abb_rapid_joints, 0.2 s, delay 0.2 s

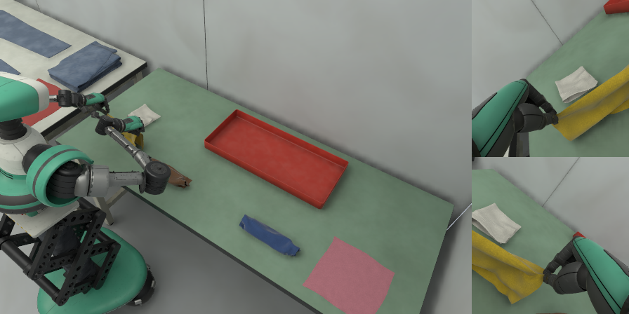R joints 67 34 -79 123 15 -94 83, 475 -31 115, 24 -1 -97, 97 -6 24, 0, tips 13 41 124, 17 50 125, 6 45 62, -10 43 56, -22 42 51. L joints 40 66 -49 132 25 -65 61, 483 191 114, 23 -3 -97, -97 8 -23, 0, tips 15 -43 125, 16 -56 127, 6 -45 63, -10 -43 56, -22 -42 51. Torso joints 253. Base. Camera -218 -1026 1274, 55 36 -76, 58 -82 3
T_ROB_R: MoveAbsJ [66.7,33.7,-79.1,122.7,14.9,-93.7,83.2], vmax, fine, tool0;
T_ROB_R: g_MoveTo 0.0;
T_ROB_R: Set_thumb [12.8,41.4,124.1];
T_ROB_R: Set_index [17.3,49.5,125.1];
T_ROB_R: Set_middle [6.1,45.0,62.4];
T_ROB_R: Set_ring [-9.7,43.3,55.7];
T_ROB_R: Set_little [-21.8,41.6,50.9];
T_ROB_L: MoveAbsJ [40.3,66.2,-48.6,131.9,25.0,-64.6,60.8], vmax, fine, tool0;
T_ROB_L: g_MoveTo 0.0;
T_ROB_L: Set_thumb [14.7,-43.2,125.4];
T_ROB_L: Set_index [16.0,-56.0,126.6];
T_ROB_L: Set_middle [6.3,-44.9,63.1];
T_ROB_L: Set_ring [-10.0,-42.7,55.7];
T_ROB_L: Set_little [-21.7,-41.5,50.7];
Set_torso [252.8];
Set_base [0.0,0.0,0.0];

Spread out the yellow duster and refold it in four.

T_ROB_R: MoveAbsJ [64.3,34.1,-81.6,125.1,10.1,-94.7,85.8], vmax, fine, tool0;
T_ROB_R: Set_thumb [20.4,78.9,103.1];
T_ROB_R: Set_index [24.9,12.4,100.3];
T_ROB_R: Set_middle [6.1,45.0,62.8];
T_ROB_R: Set_ring [-10.2,42.8,55.8];
T_ROB_R: Set_little [-21.1,40.8,51.8];
T_ROB_L: MoveAbsJ [35.4,69.0,-49.4,135.0,18.2,-62.5,66.1], vmax, fine, tool0;
T_ROB_L: Set_thumb [20.6,-86.1,102.3];
T_ROB_L: Set_index [24.9,-14.3,102.2];
T_ROB_L: Set_middle [6.3,-44.8,62.8];
T_ROB_L: Set_ring [-10.1,-43.0,55.4];
T_ROB_L: Set_little [-21.0,-40.7,51.4];
